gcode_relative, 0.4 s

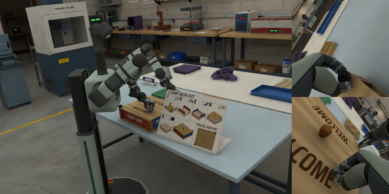R 317 75 905, 1 1 -100, 82 57 1, 0, tips 9 35 101, 19 39 104, 4 43 105, -9 35 51. L 527 161 910, 0 0 -100, -89 -45 0, 22, tips 13 -21 104, 20 -56 105, 5 -56 105, -8 -34 53. Base. Camera 480 -1580 1613, -10 93 -34, 99 7 -10

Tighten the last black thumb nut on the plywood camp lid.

T1 G91 G1 X-0.1 Y0.3 Z0.0 A0.0 B0.0 C0.0 S0.2
T2 G91 G1 X0.3 Y-0.1 Z-0.4 A-0.1 B0.2 C-38.8 S7.0
T2 M100 (thumb) -0.1 -3.5 -1.4
T2 M100 (index) 0.3 1.7 -0.1
T2 M100 (middle) 0.3 1.4 -0.1
T2 M100 (ring) 0.0 0.0 -2.6
